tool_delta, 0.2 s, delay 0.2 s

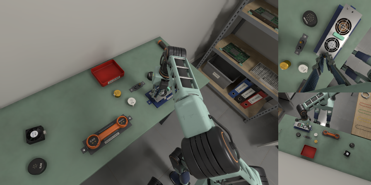R 190 666 411, 0 100 1, 100 0 -9, 9. Base. Camera 722, 13 84 52, 99 -15 0

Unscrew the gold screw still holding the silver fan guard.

R499497500500500399491
